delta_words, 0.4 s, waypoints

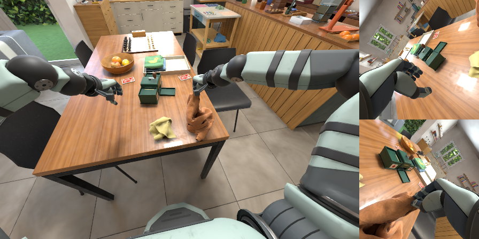R 77 383 490, -7 98 18, -40 -20 90, 0, tips 12 31 104, 18 42 105, 3 41 106, -11 39 102. L -256 351 410, 2 99 16, -11 16 -98, 38, tips 12 -14 105, 17 -64 105, 4 -65 106, -10 -64 102. Base. Head -10 50. Camera 1311, 0 77 64, 100 0 0

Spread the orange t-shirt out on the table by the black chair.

R up 4 near 1 tipaway 0t506536479i497478488m501487492r500500500 L right 0 close 1t500500500i500500500m500500500r500500500
